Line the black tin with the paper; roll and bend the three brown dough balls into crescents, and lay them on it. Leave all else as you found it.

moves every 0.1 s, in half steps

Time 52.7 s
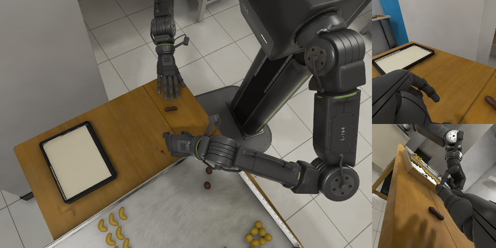C565 R506704377506590457512457411025t547587563i522621581m504629585r485621582l466603572e502656487 L510691327495584555599498512021t517484605i518438605m505463561r492466555l482467549e609661291

Rm500499501
hold
hold
R502510494500498500500r500500499
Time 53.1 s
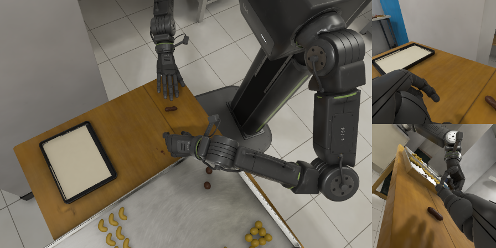C565 R506704377506590457512457411025t547587563i522621581m504629586r485622582l466603572e502656488 L510691327495584555599498512021t517484605i518438605m505463561r492466555l482467549e609661291

R502524486500496500500r500501499
R500540476500494500500r500500499
R501550469500492500500
R502548470r500499501
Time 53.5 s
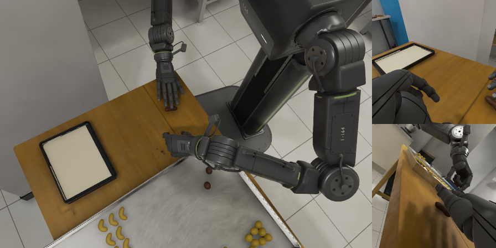C565 R506711372508590457516457411025t547587563i522621581m504629586r485622581l466603572e500658482 L510691327495584554599498512021t517484605i518438605m505463561r492466555l482467549e609661291

R504540474499496502500
R504528480
R504520483
R504514480
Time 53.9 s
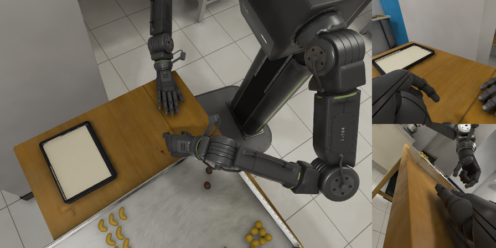C565 R506716368508590457517456412025t547587563i522621581m504629586r485622582l466603572e500661477 L510691327495584554599498512021t517484605i518438605m505463561r492466555l482467549e609661291

R508510473
R508508467
R508506467i500499501
R504504490e493500486
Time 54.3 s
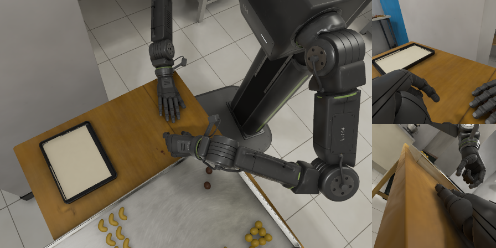C565 R508717363508590457517456412025t547587563i522621581m504629585r485622581l466603572e500664472 L510691327495584554599498512021t517484605i518438605m505463561r492466555l482467549e609661291

R497500519e494486510
R491498550i500499501r501499501
R488496569
R489496567
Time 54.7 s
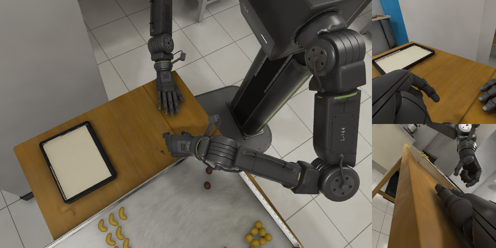C565 R506717371508590457517456412026t547587563i523621581m504630585r485622581l466603572e499660477 L510691327495584555599498512021t517484605i518438605m505463561r492466555l482467549e609661291

R491496553
R499500520m500498502r500498502
R502504489
R510506455i499498502
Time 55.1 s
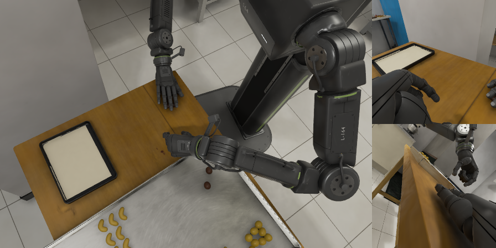C565 R506717373508590457517456412025t547587563i523621581m503629585r485622581l466603572e501660481 L510691327495584554599498512021t517484605i518438605m505463561r492466555l482467549e609661291

R513508437r500498502
R513506437
R509504450e487512451
R503500484
